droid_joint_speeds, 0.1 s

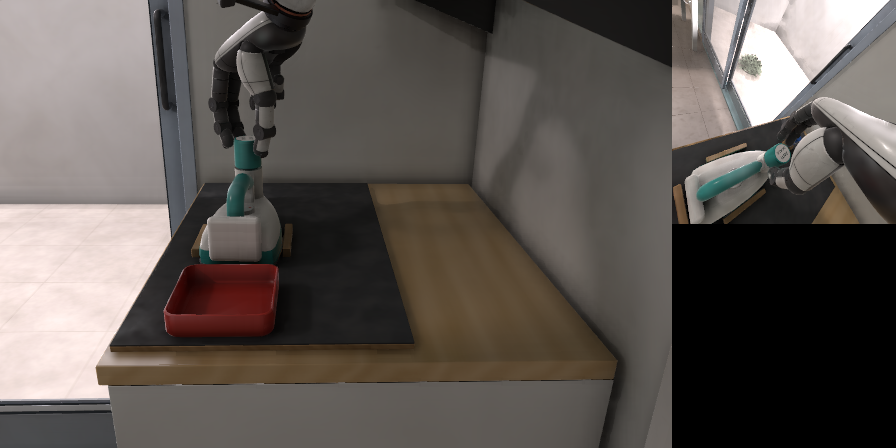R joints 15 40 70 13 88 -128, 710 -40 959, -1 0 -100, 27 96 0, 55, tips 21 29 176, 33 105 178, 9 105 178, -14 57 94, -31 56 83. Torso joints 493. Base. Camera 84 -648 1157, 76 54 -36, 58 -81 1

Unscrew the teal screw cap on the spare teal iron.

[-0.05, -0.60, 0.95, 0.69, -1.56, 1.61, 0.60, 0.000, 0.000, 0.000, 0.000, 0.000, 0.000, 0.000, 0.000, 0.000, 0.000, 0.000, 0.000, 0.000, -0.011, 0.011, 0.000, 0.000, 0.000, 0.00]
